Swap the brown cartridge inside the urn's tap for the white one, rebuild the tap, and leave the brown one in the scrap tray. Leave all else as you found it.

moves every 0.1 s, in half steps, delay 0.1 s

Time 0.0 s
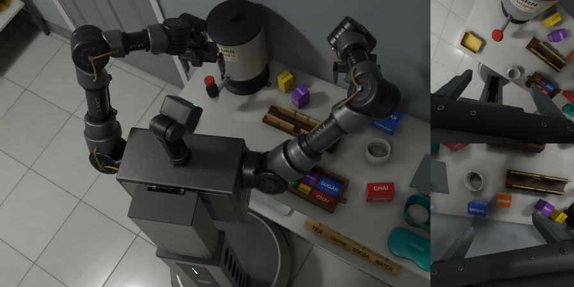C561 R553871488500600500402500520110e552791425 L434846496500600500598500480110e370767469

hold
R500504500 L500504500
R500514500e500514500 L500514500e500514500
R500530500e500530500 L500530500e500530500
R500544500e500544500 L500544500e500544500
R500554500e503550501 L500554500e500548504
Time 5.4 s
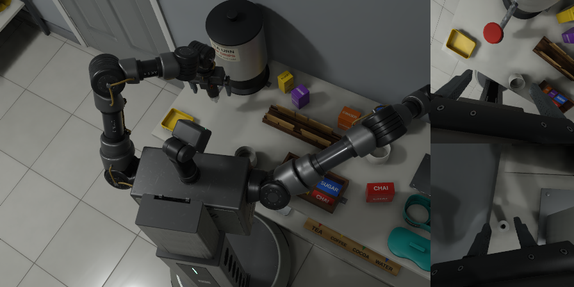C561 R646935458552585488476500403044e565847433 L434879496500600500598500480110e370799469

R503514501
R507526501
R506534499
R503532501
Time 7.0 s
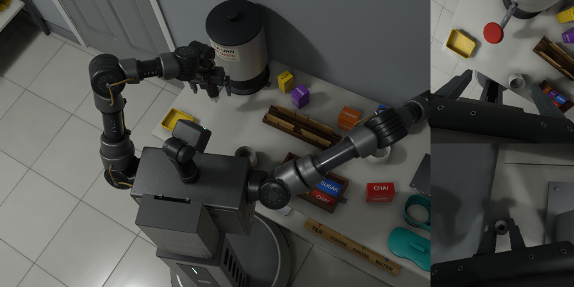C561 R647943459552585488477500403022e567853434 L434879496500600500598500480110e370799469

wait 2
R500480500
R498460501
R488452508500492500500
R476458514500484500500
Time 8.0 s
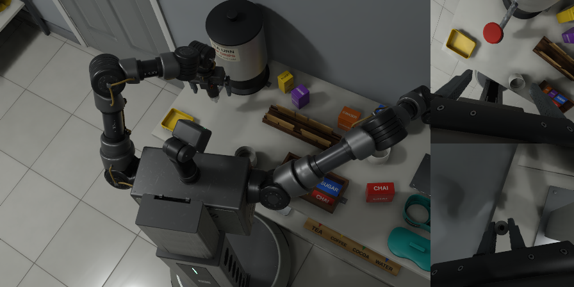C561 R639932463553585497494500400022e564841427 L434879496500600500598500480110e370799469

R429466533498460501500
R429468533498458501500e475452465
R428468530500458500500e475456465
R427466532501458502500
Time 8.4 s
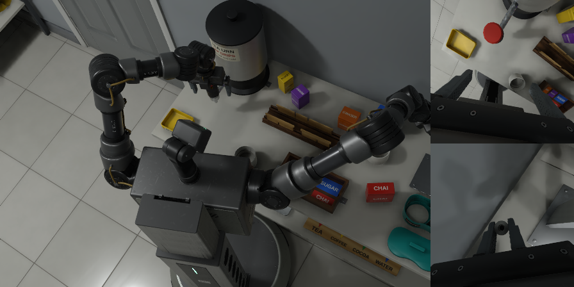C561 R624924470552585513526499403022e559831420 L434879496500600500598500480110e370799469

R425470529501460502500e483472455
R425470529501460502500e492486446
R424472527500460500500e493488448
R422470526500458500500
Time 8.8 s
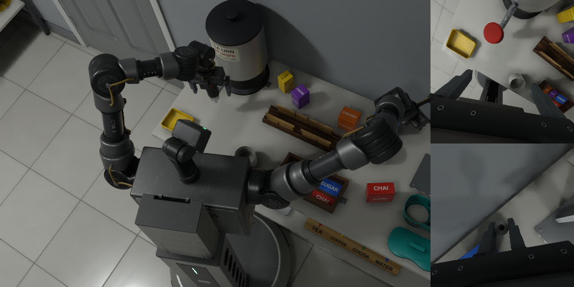C561 R609918476546585528551500414022e555825411 L434879496500600500598500480110e370799469

R421472524500458500500
R421472524499460503500e498500454
R420474522499460503500e502504457
R422476521500458500500
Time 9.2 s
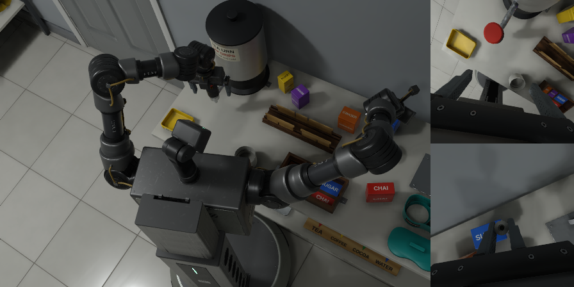C561 R593912481536585539573500432022e553823402 L434879496500600500598500480110e370799469

R419476520500458500500
R416476519500458500500
R415476518500460500500
R416478515501460502500e498502477
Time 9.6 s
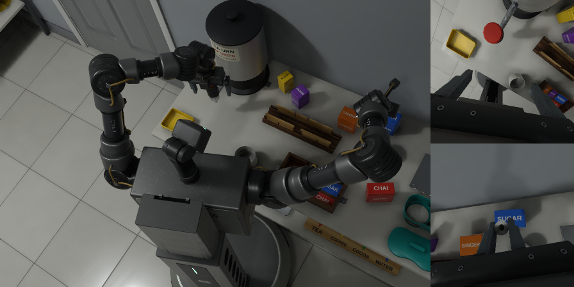C561 R577908485524585547590499456022e552822396 L434879496500600500598500480110e370799469

R417480512501460502500e509514476
R417482512499458503500e509512481
R415482511500458500500
R415482511500458500500
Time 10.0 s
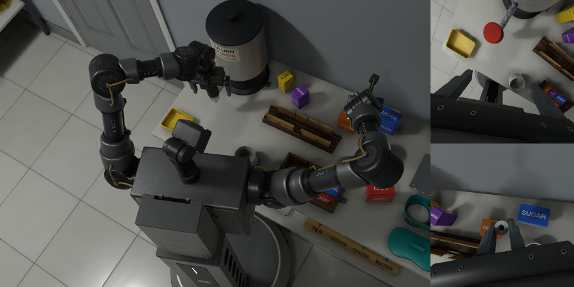C561 R561904487510585552598500482022e553823392 L434879496500600500598500480110e370799469

R411482509500458500500
R412486506498460501500
R414488505500460500500
R414490505501458502500
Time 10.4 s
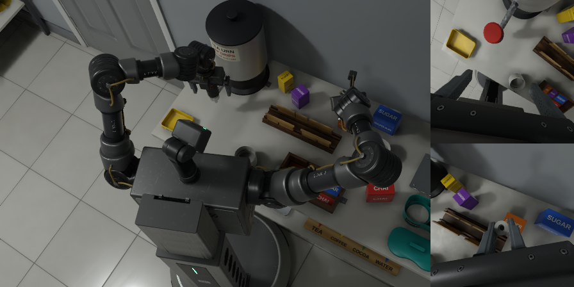C561 R546901489497585553600499507022e551821392 L434879496500600500598500480110e370799469

R413490503501458502500
R414494501499460503500
R411496500500460500500
R411498498500458500500
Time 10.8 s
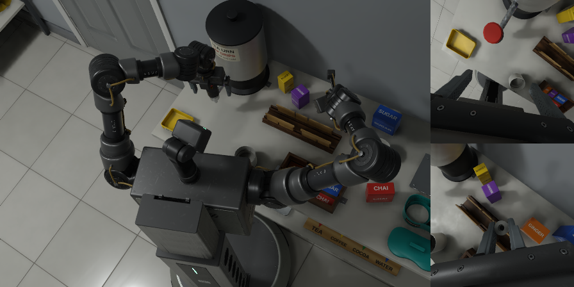C561 R529899489482585550594500534022e551820394 L434879496500600500598500480110e370799469

R412500497500458500500e507504530
R413504494499458503500e512510534
R415508493499460503500
R416512491501458502500
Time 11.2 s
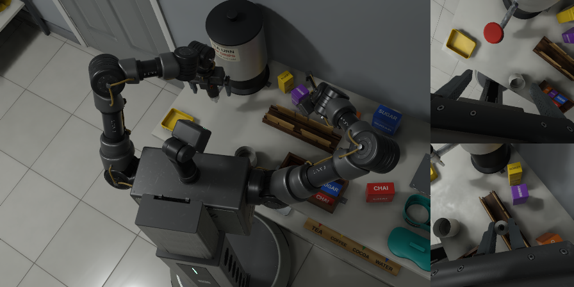C561 R509900489467585541578500562022e551820400 L434879496500600500598500480110e370799469

R416516491500458500500
R417522488500458500500e499502558
R419528487500460500500e506512565
R425534487501460502500e506514570
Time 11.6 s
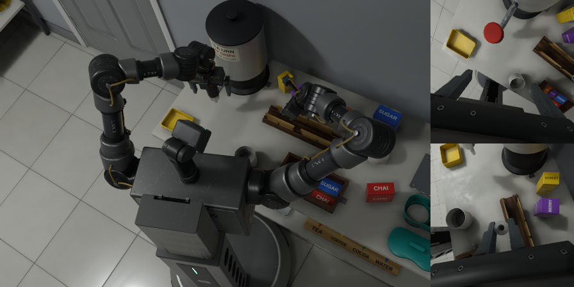C561 R492903487457585530558500582022e550819410 L434879496500600500598500480110e370799469

R431542486501460502500e505520577
R435550484499458503500e503526582
R441558483498458501500e506540588
R449562486500460500500e503544591
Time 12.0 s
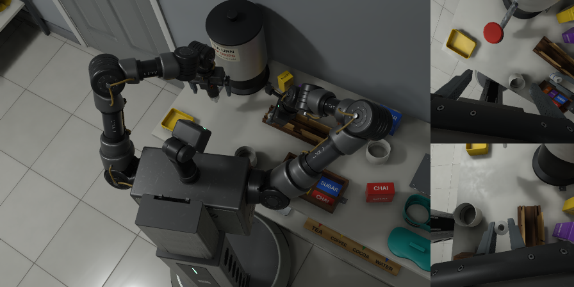C561 R479912484450585517533500595022e551823426 L434879496500600500598500480110e370799469

R458568486500460500500e507554590
R467572487501460502500e501554586
R477578489500458500500e493552583
R485578492500460500500e486546577
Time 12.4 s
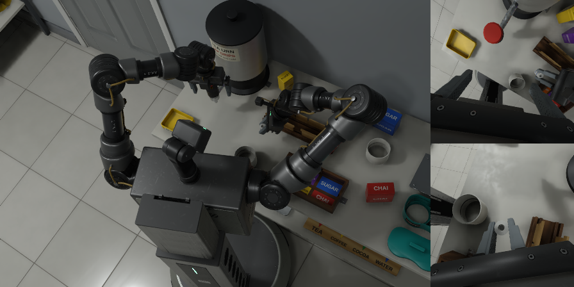C561 R471926481447585503505500600022e551833444 L434879496500600500598500480110e370799469

R492572493500468500500
R497558495500478500500
R498534496500488500500
hold
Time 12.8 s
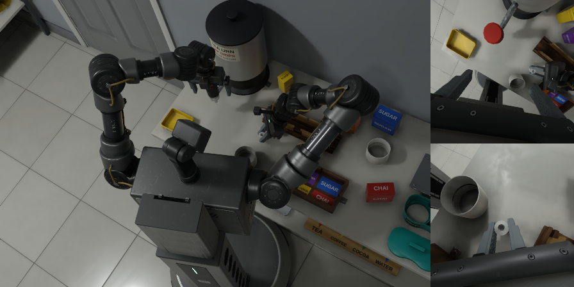C561 R469939480448585492485500599022e549841457 L434879496500600500598500480110e370799469

R500500500
hold
R502500499500500500500
R500500500
R500504500
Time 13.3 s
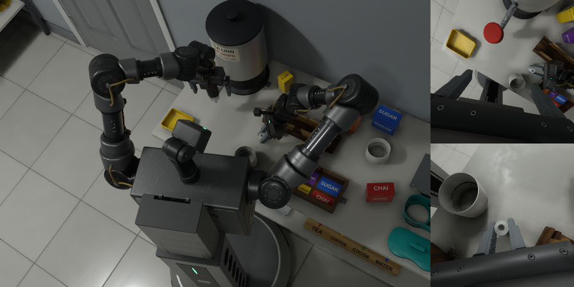C561 R469940480448585491484500599022e548842458 L434879496500600500598500480110e370799469

R500510500
R500516500
R500518500
R500514500
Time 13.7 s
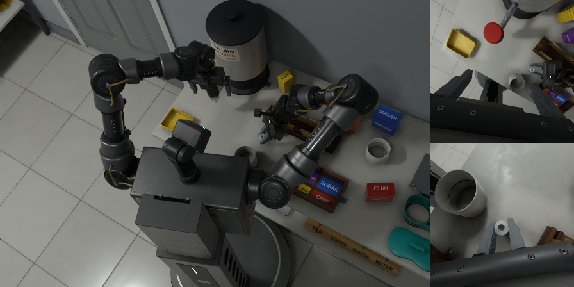C561 R469942480448585491484500599022e548843459 L434879496500600500598500480110e370799469

hold
hold
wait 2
R500502500500500500515
hold
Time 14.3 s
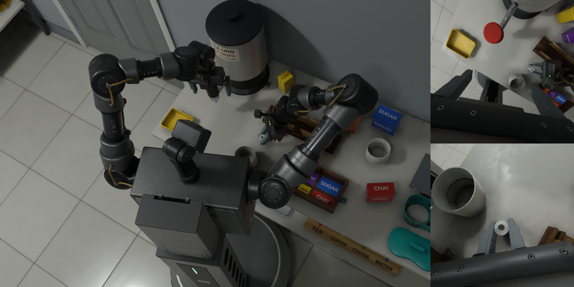C561 R469943480447585491484500599022e549844460 L434879496500600500598500480110e370799469

hold
hold
hold
hold
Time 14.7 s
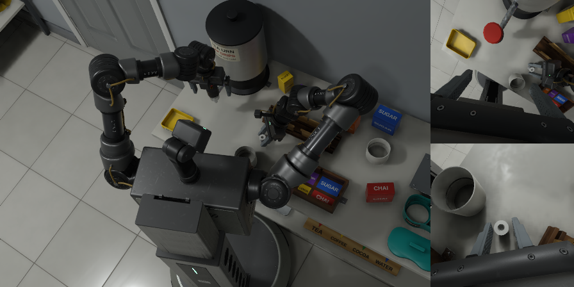C561 R470944480447585491484500599037e549845460 L434879496500600500598500480110e370799469

R499488498
R499470498
R503446501
R509424500
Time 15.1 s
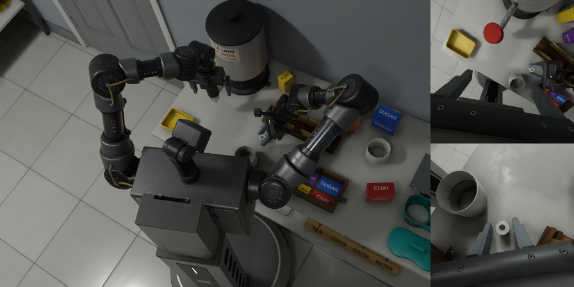C561 R469940480447585491484500599037e549843459 L434879497500600500598500480110e370799469

R527414501500500500513e523464432
R550418503e534476418
R571430506e538486416
R587442506e534492418
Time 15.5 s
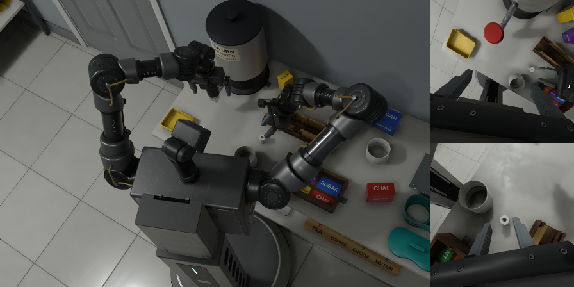C561 R476924480447585492484500599048e553836446 L434879496500600500598500480110e370799469

R594452507e531498426
R596460506e523500436
R596464508e517498446
R594464507e510494456
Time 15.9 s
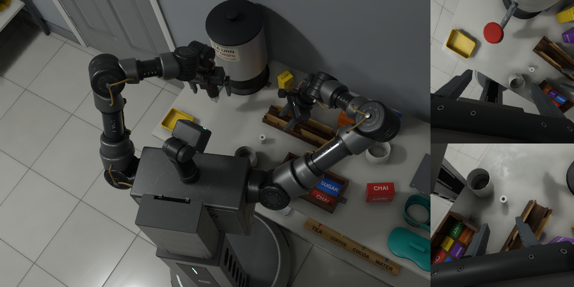C561 R494914481447584492484500599050e559835430 L434879496500600500598500480110e370799469

R582468506e503492468
R562474504e497490479
R539482504e495492489
R519492502
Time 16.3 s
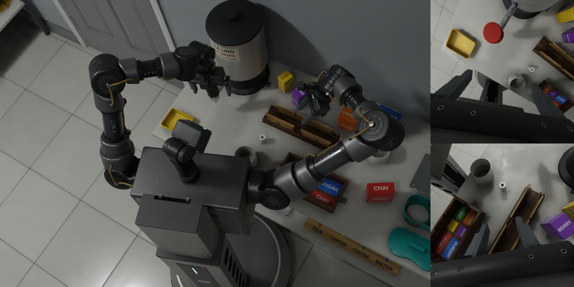C561 R508909482447584492484500599050e560834423 L434879496500600500598500480110e370799469

hold
hold
hold
B499500499
B493500490
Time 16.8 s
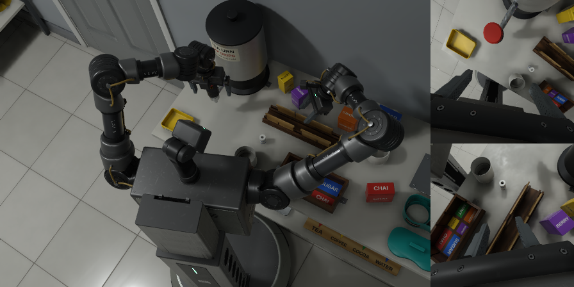C561 R510908483447585491484500599050e560833422 L434879496500600500598500480110e370800468

B482500473
R501498493 B471501454
L501496488 B463502442
B460502439
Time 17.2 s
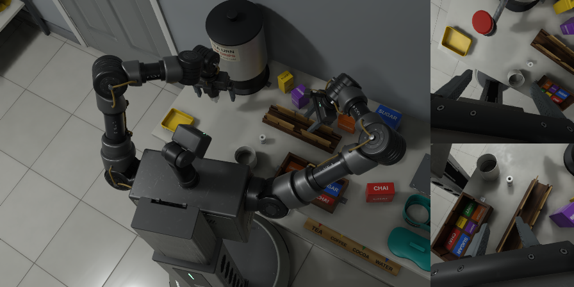C561 R514908470447585494491501600050e559833405 L439879489500600499596500473110e373800465

B462502444
B470501455
B481501471
hold
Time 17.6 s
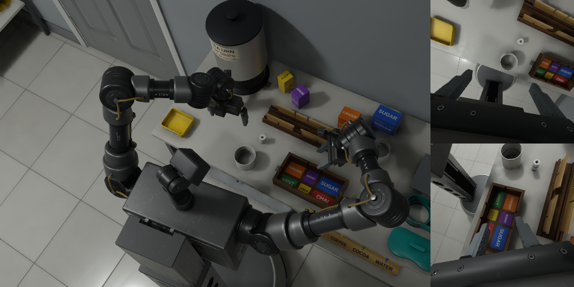C561 R520908438447585504506500600050e554833366 L448879469500600500591500458110e380800456

R502502508
R500502509 L500502509
hold
hold
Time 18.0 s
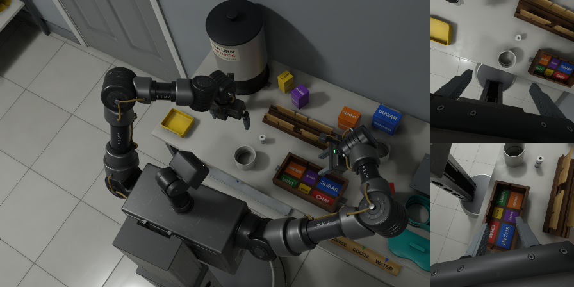C561 R520908433447585505509500600050e553833362 L450879466500600500589500455110e380800455

hold
hold
hold
hold
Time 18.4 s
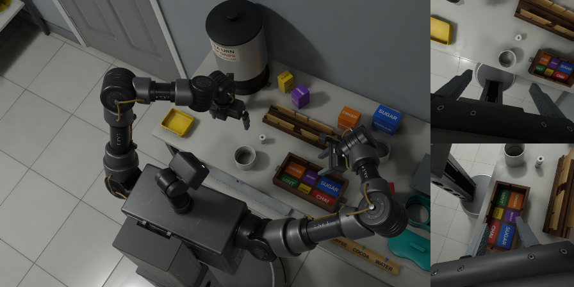C561 R520908433447585505509500600050e552833362 L450879466500600500589500455110e380800455

hold
L492498517500488500500
L486498535500474500500
L481498549500464500500
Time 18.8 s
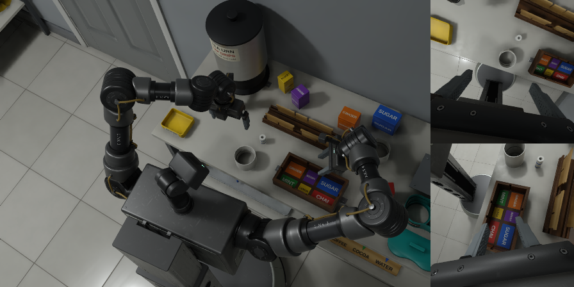C561 R520908433447585505509500600050e552833362 L449879467500600500590500457110e380800455

L477496550500462500460
L477494550500460500460
L479492550500460500460
L480492551500460500460
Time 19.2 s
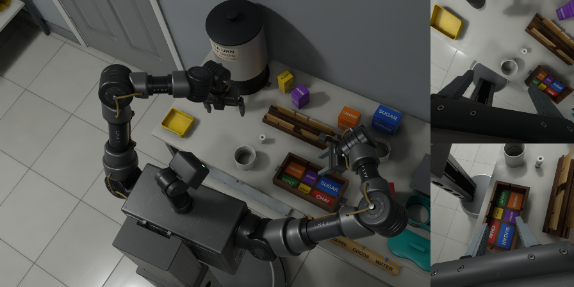C561 R520908433447585505509500600050e552833362 L445878476500600500598500482097e377800459

L478492552500462500500
L477494550501462502500
L479494550503462501500
L480492551502460499500e497512526
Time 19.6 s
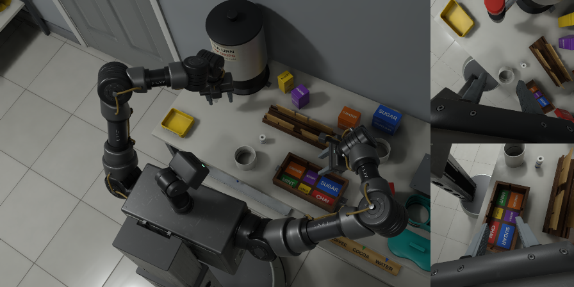C561 R520908433447585505509500600050e553833362 L441876486500600499600500508057e376801462

L480492551500460500500e496514529
L478496552500462500500
L477496550501462502500e501510522
L479496550501462502500e501516526
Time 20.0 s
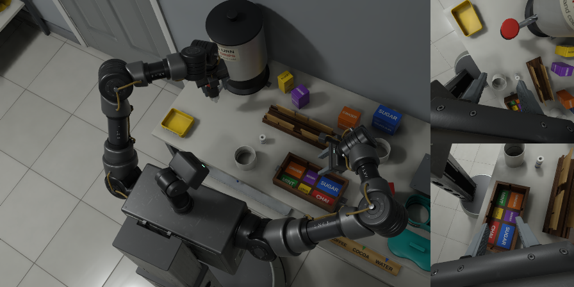C561 R520908433447585505509500600050e552833362 L437875497500600500594500535057e375804467

L480498551500460500500
L478502552500460500500
L477506550500460500500
L480512547503462501500
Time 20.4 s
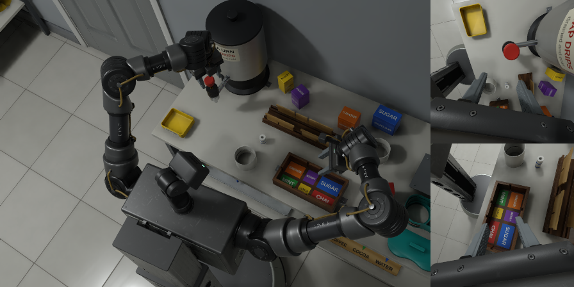C561 R520908433447585505509500600050e553833362 L433875507500600499581500559057e375806472

L483520543503464501500
L488530532500470500500
L492536517500478500500
L496526506500488500500
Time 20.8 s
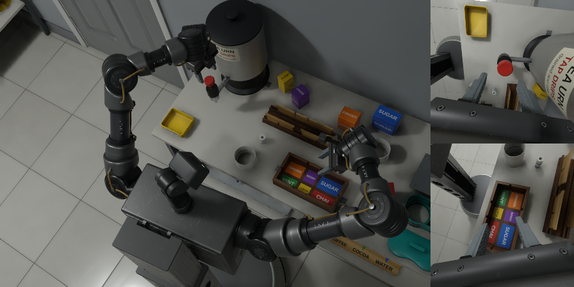C561 R520908433447585505509500600050e553833362 L430879515500600500564500577057e375810477

hold
hold
hold
hold
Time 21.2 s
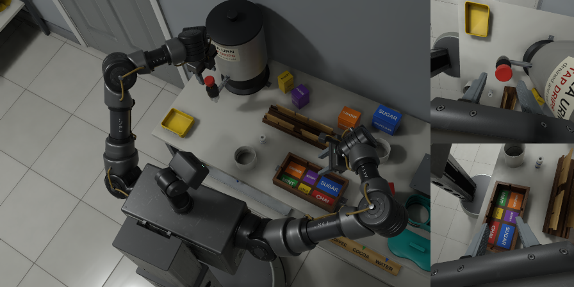C561 R520908433447585505509500600050e552833362 L429882516500600500560500580057e374811480

L499518503
L501534506
L501548506
L502548504
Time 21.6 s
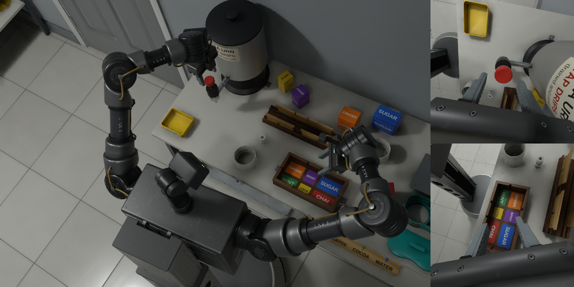C561 R520908433447585505509500600050e552833362 L429885516500600500560500580057e374813482

L500542500
L499530498
L499516498
hold
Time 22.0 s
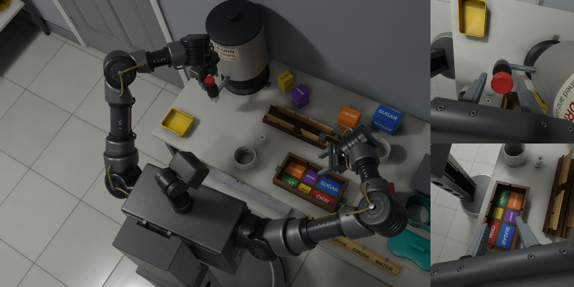C561 R520908433447585505509500600050e552833362 L429893517500600500560500580057e372816486

hold
L500498500500500500460
L500498500500500500460
L500500500500500500460
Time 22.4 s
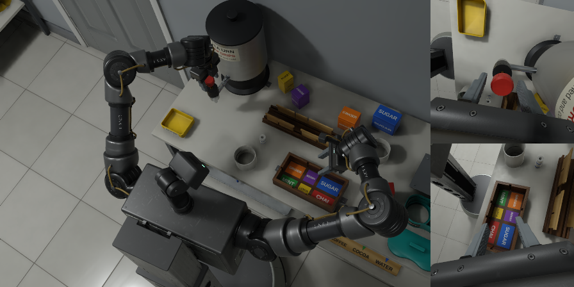C561 R520908433447585505509500600050e552833362 L429894517500600500560500580055e372817487

L500500500500500500460
hold
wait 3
L500488500
L500474500
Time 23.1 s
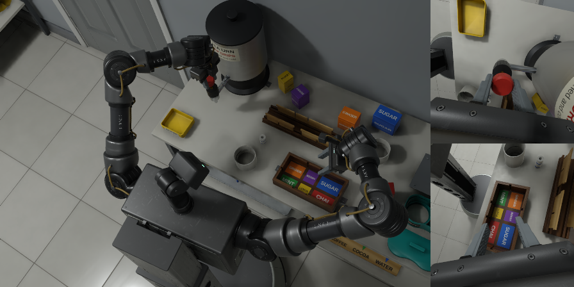C561 R520908433447585505509500600050e552833362 L429894517500600500560500580036e372817487

L500460500
L500450496500498500500
L505458491500488500500
L513466485500478500500
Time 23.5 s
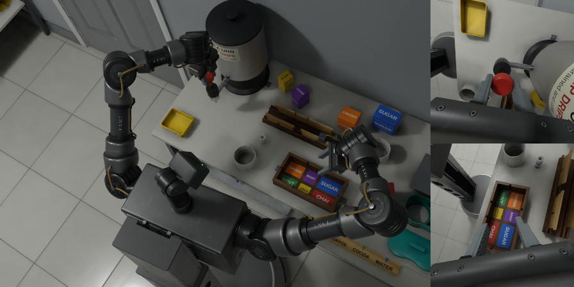C561 R520908433447585505509500600050e552833362 L429888517500600500559500580036e373814483

L526494475500468500500
L536522463500464500500
L539548460500460500500
L536560463500460500500
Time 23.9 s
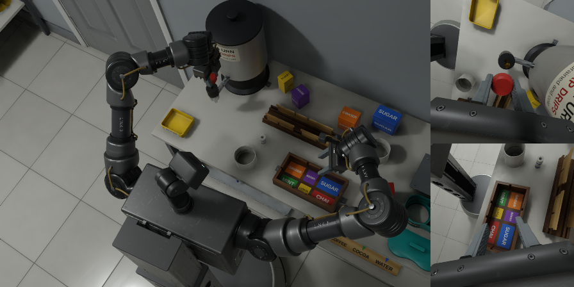C561 R520908433447585505509500600050e552833362 L433885513500600500546500589036e376814482

L531566468500460500500
L528566469500460500500
L527568472499460498500
L526570475499458498500
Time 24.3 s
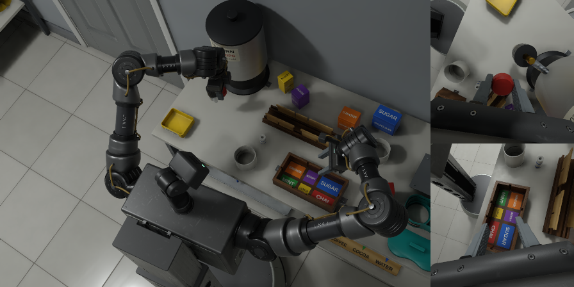C561 R520908433447585505509500600050e552833362 L440898505499600500517500599036e379821489

L522572476500458500500
L520572477500460500500
L517574481500460500500
L517574483500460500500
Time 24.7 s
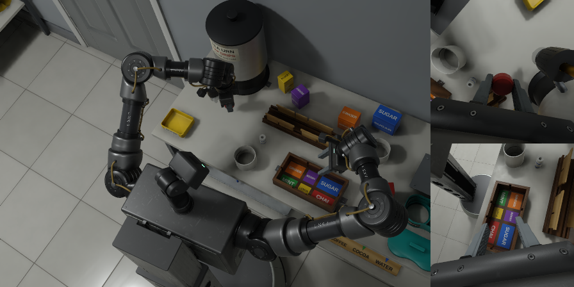C561 R520908433447585505509500600050e552833362 L445910501500600500492500600036e384830495

L515576484500460500500
L513576485499460498500
L510578489501458497500e521550521
L507578492502460499500
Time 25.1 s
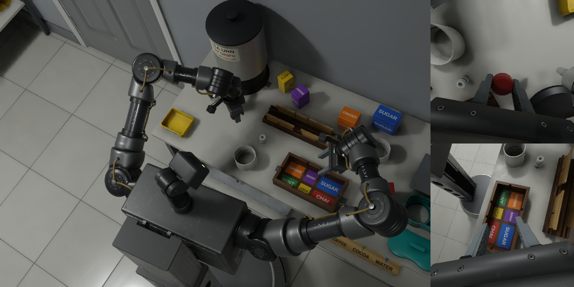C561 R520908433447585505509500600050e552833362 L448927497500600500462500592036e389840500

L505570496500464500500
L503560496500472500500
L500546500500484500500
L497532499
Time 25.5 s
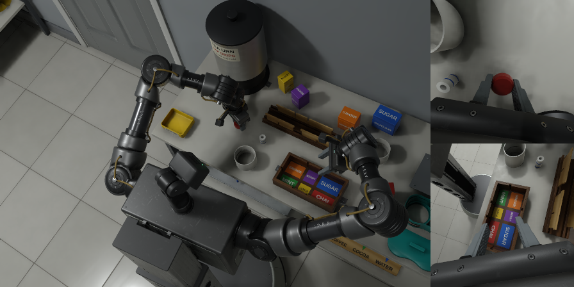C561 R520908433447585505509500600050e553833362 L449940496500600500442500581036e392850504

L498516501
hold
hold
hold
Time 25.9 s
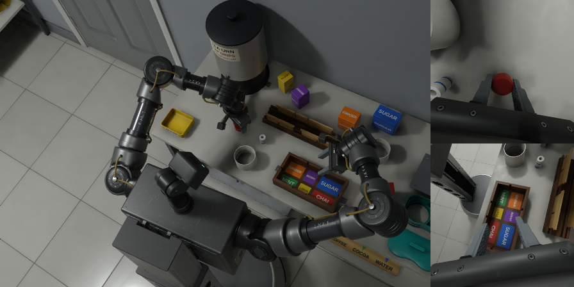C561 R520908433447585505509500600050e553833362 L449945496500600500438500579036e393853505

L500502500500500500515
hold
hold
hold
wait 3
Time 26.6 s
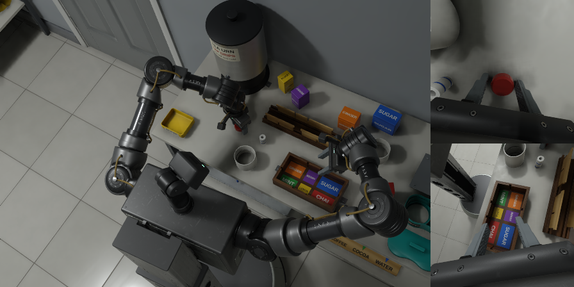C561 R520908433447585505509500600050e553833362 L449946496500600500438500579051e393853505

hold
L500488500
L500466500
L498446501500494500500
L498434501500482500500
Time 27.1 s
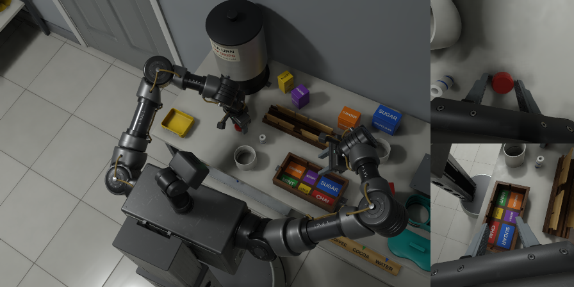C561 R520908433447585505509500600050e553833362 L449943496500600500438500579051e393851504

L498432501500470500509
L495432504500464500500e484446476
L493432508500462500500e483440473
L491432509500460500500e480448476
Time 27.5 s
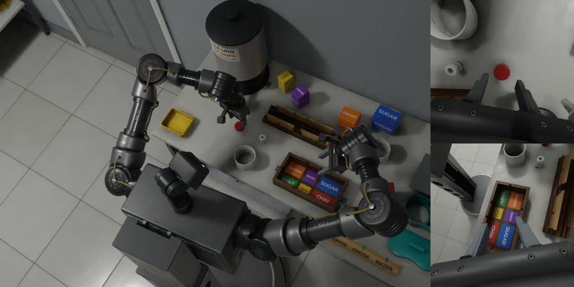C561 R520908433447585505509500600050e552833362 L449930497500600500426500567057e390843502

L487434510500460500500e479454479
L484436514500460500500e479452474
L483438517500460500500e479454474
L483438519500460500500e478454473
